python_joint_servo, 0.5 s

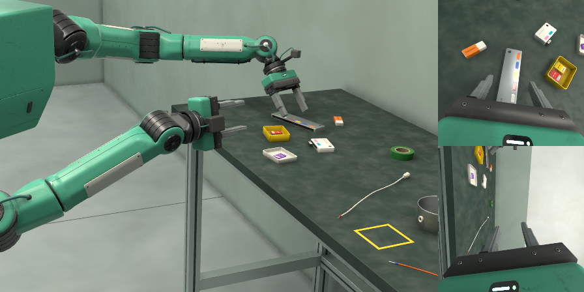R joints 56 6 -58 89 -110 24 60, 634 232 1051, 30 95 -2, -20 8 98, 46. L joints -27 74 35 69 -76 64 -51, 483 807 891, 62 -17 -77, -26 -97 1, 80. Torso joints 586. Camera 1418 -1087 1553, -50 79 -35, 84 54 3
right.servo_j([0.969, 0.111, -1.008, 1.555, -1.913, 0.420, 1.051])
right.gripper.move(0.046)
left.servo_j([-0.471, 1.294, 0.614, 1.197, -1.320, 1.122, -0.895])
left.gripper.move(0.080)
torso.move(0.586)

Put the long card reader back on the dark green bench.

right.servo_j([0.969, 0.111, -1.008, 1.553, -1.911, 0.419, 1.049])
left.servo_j([-0.597, 1.198, 1.004, 1.434, -1.486, 1.350, -0.706])
